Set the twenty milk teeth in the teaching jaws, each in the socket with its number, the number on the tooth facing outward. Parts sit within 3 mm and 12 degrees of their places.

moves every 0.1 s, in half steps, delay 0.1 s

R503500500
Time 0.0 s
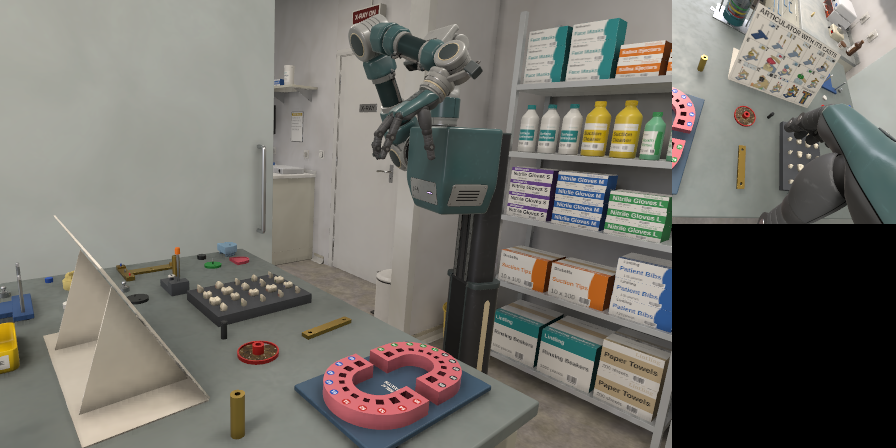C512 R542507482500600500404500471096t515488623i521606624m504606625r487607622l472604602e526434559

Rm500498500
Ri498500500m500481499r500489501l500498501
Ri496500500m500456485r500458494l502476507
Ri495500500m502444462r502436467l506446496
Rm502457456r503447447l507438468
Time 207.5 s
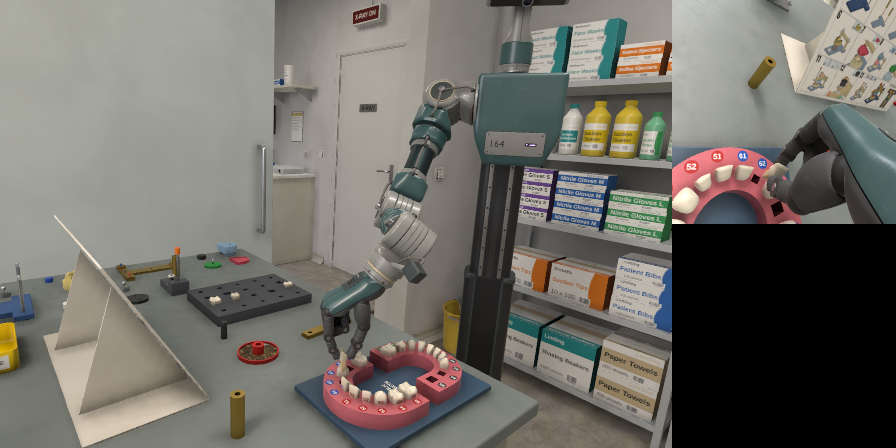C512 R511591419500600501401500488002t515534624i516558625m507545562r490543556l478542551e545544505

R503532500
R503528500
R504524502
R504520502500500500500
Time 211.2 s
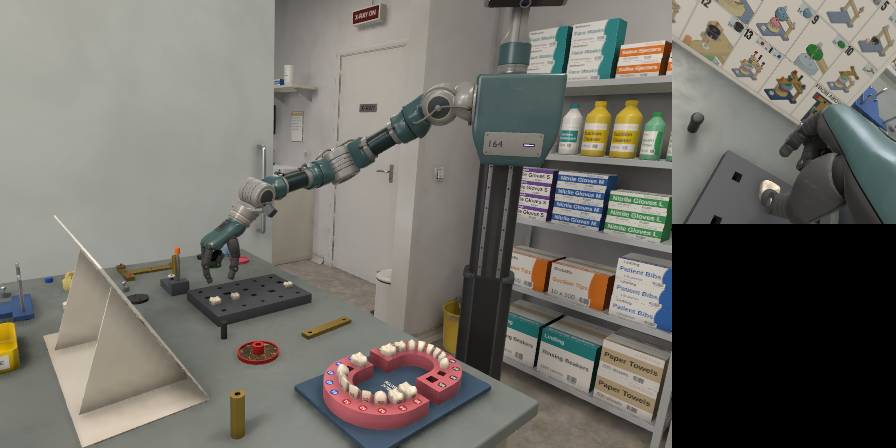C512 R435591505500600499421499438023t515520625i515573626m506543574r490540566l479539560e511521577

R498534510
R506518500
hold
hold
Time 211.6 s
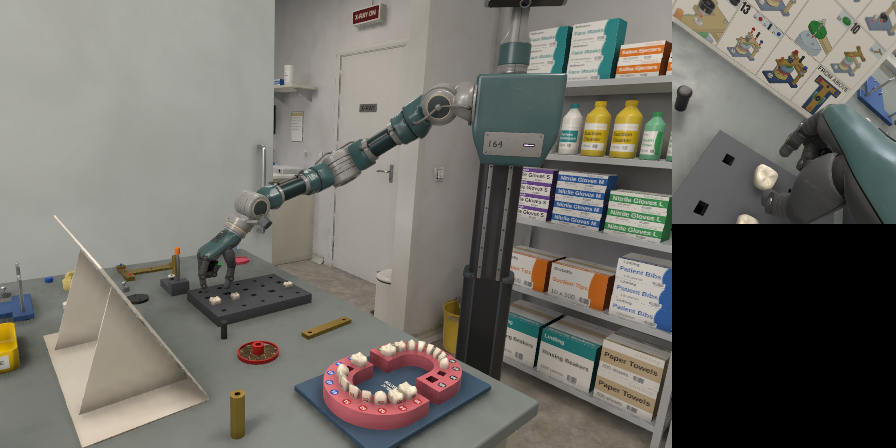C512 R435596506500600499422499438023t515520625i515573626m506543574r490540566l479539560e512523575

hold
R503498500
R503500500
R500512503503498500500
R498524504504498502500
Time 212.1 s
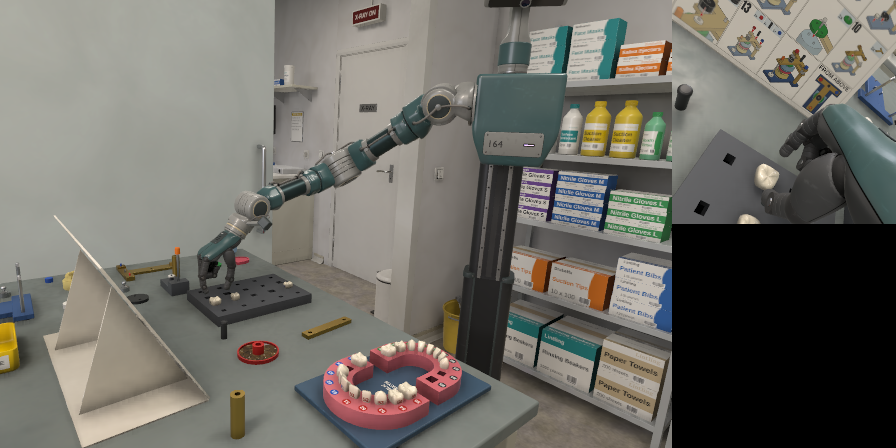C512 R435597506500600500422500438023t515520625i515573626m506543574r490540566l479539560e512523575

R497528503503498500500
R501528501
R501520501501500501500
R504512502
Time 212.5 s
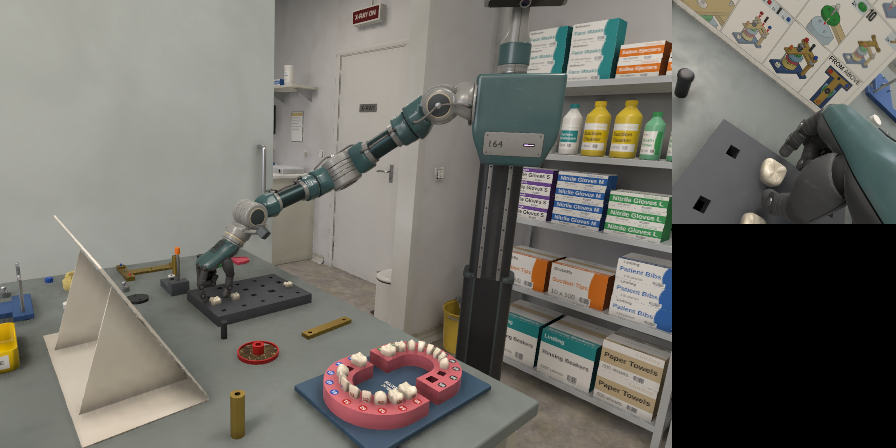C512 R434603506500600502422501437023t515520625i515573626m506543574r490540566l479539560e512526571

R504504502
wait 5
R504496502
hold
hold
R504498502
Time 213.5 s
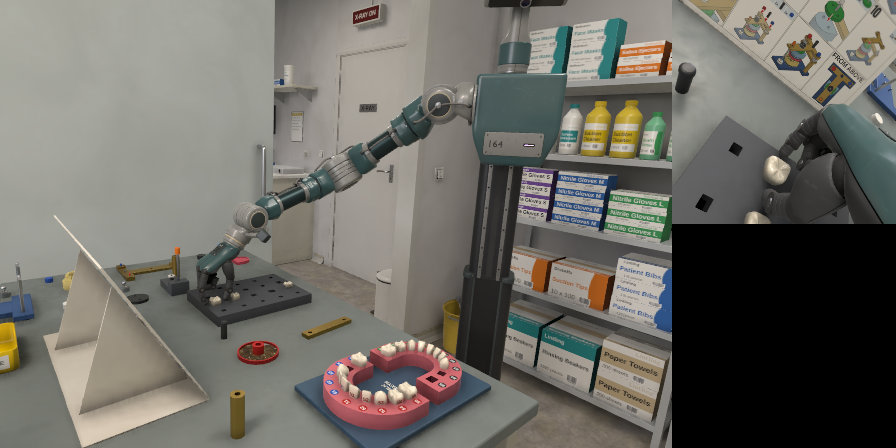C512 R434604506500600502422501437023t515520625i515573626m506543574r490540566l479539560e512526571

hold
Rt500506500i500493500
R504500502t500512500i501487500
Rt500502499i500496499
Rt500507499i501492498m500500499r500500499l500501498
Rt501510498i501490497m500500497r500500497l500500497
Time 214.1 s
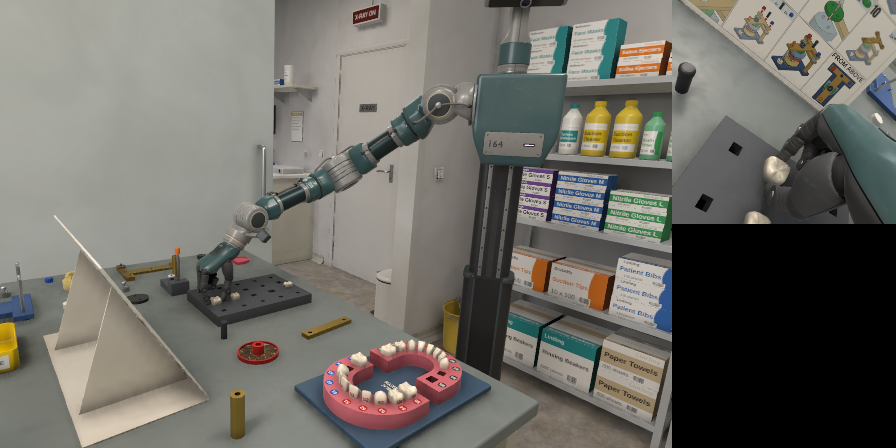C512 R434604507500600502422501437012t515527624i516565625m506543574r490540566l479539559e512526571

Rl501500497
R504490502m500500497r500500497l501500497
R504476502t500508498m500500497r500500497
R506452500m500500497l500500498
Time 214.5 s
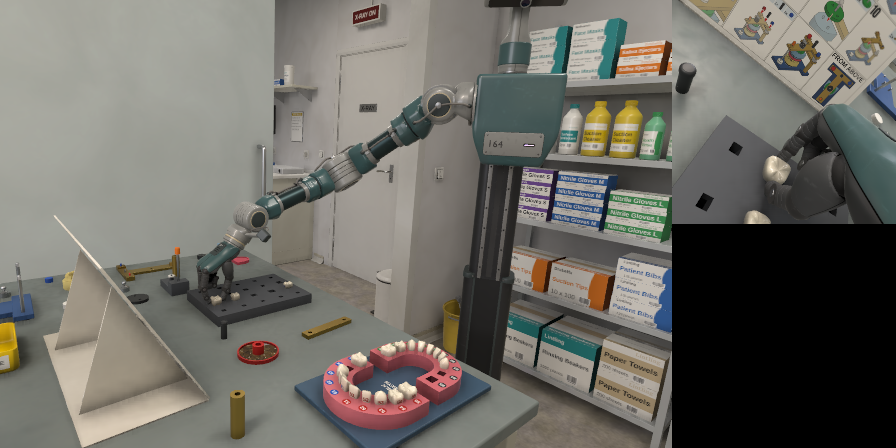C512 R434602507500600502422501437011t515528625i515564625m507543570r490540562l479539556e512525572

R507430499m500500497r500500497l500500498
R528430480500482500500
R565456447500452500500m500500497r500501497l500501498
R599480421500432500500
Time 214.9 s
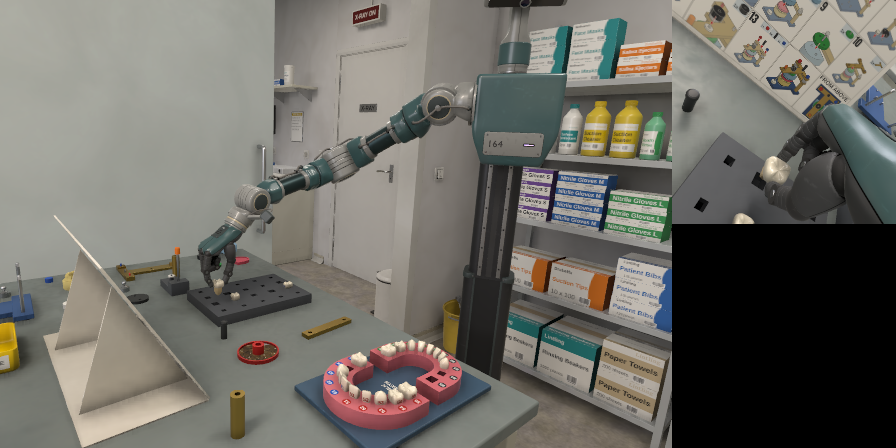C512 R440591502499600502432501426011t515528624i515564625m507544567r490540559l479539554e510519577

R612492411500428500500
R617494409500430500500m500500497r499501498l500501498
R619494410499434499500
R620494415499438499500
